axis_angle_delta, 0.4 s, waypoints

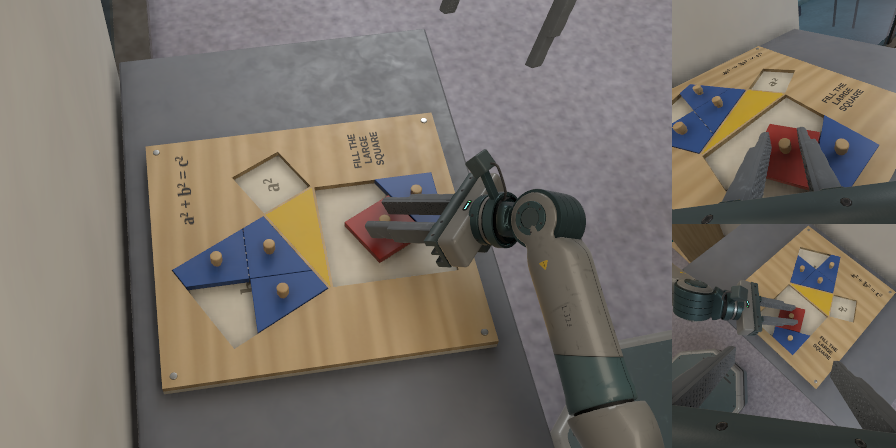R 432 -311 1083, 35 25 -90, 53 -85 -3, 128. L 579 -231 838, 61 -57 -55, -68 -73 0, 36. Camera 825 565 1955, -13 -58 -81, -98 21 0

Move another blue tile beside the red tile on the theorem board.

right position: 0.0 0.0 0.0; rotation: -0.69 -0.72 -0.04 0.1
left position: 2.6 1.6 3.1; rotation: 0.47 0.88 0.08 0.2
